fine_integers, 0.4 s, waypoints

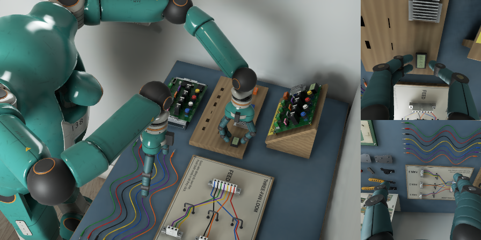R 401 -179 262, 0 0 -100, 0 100 0, 126, tips 0 -75 146, 12 74 147, -12 74 147. L 562 217 43, 1 0 -100, 100 -7 1, 32, tips 0 25 146, 12 -24 147, -12 -24 147. Base. Camera 654 -1151 1357, -14 72 -68, 97 24 5
40060,-17941,26191,12,-31413,-18,12610,0,-7488,14559,1152,7362,14674,-1151,7363,14674,56177,21710,4311,22980,21360,64,3193,0,2495,14568,1152,-2399,14684,-1152,-2417,14651,0,0,0

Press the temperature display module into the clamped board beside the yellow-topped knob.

40103,-17939,26202,13,-31406,-20,12610,0,-7487,14560,1152,7360,14675,-1152,7360,14675,56159,21729,3468,22861,21481,73,2168,0,1904,14569,1151,-1899,14684,-1151,-1967,14651,-58,8,1
